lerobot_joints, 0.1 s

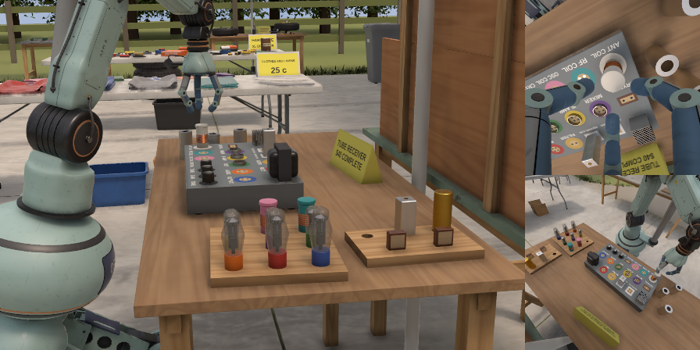R joints -55 10 97 -10 67 25, 271 363 181, 0 -1 -100, 83 55 0, 46, tips 0 -31 147, 27 15 146, -27 16 146. Torso joints 148. Base. Camera 187 -1429 459, 13 96 -26, 99 -14 -2
{"j1.pos": -55.0, "j2.pos": 10.1, "j3.pos": 97.3, "j4.pos": -10.4, "j5.pos": 66.6, "j6.pos": 25.0, "grip.pos": 33, "thumb_x.pos": 0.0, "thumb_y.pos": -31.2, "thumb_z.pos": 146.9, "index_x.pos": 27.0, "index_y.pos": 15.3, "index_z.pos": 146.4, "middle_x.pos": -26.8, "middle_y.pos": 15.8, "middle_z.pos": 146.4, "t1.pos": 147.6, "forward.pos": 0.0, "left.pos": 0.0, "turn_left.pos": 0.0}

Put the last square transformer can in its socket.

{"j1.pos": -54.7, "j2.pos": 9.9, "j3.pos": 97.5, "j4.pos": -10.2, "j5.pos": 66.5, "j6.pos": 24.7, "grip.pos": 33, "thumb_x.pos": 0.0, "thumb_y.pos": -31.2, "thumb_z.pos": 147.0, "index_x.pos": 27.1, "index_y.pos": 15.3, "index_z.pos": 146.5, "middle_x.pos": -26.7, "middle_y.pos": 15.7, "middle_z.pos": 146.5, "t1.pos": 147.6, "forward.pos": 4.1, "left.pos": -7.1, "turn_left.pos": 1.7}
